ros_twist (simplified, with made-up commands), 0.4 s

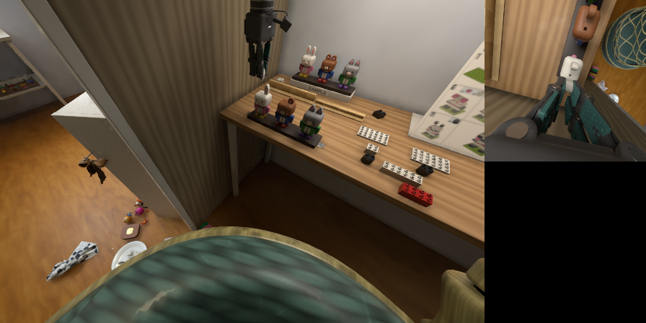R 708 120 938, 0 -2 -100, -92 39 -1, 11. Base. Head 15 50. Camera 125 21 1158, 62 17 -77, 26 -97 0

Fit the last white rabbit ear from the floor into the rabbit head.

twist: {linear: {x: 0.001, y: 0.002, z: -0.024}, angular: {x: 0.00, y: 0.00, z: 0.00}}
gripper: {position: 0.000}
cmd_vel: {linear: {x: 0.000, y: 0.000}, angular: {z: 0.000}}
head: {pan: 0.00, tilt: 0.00}
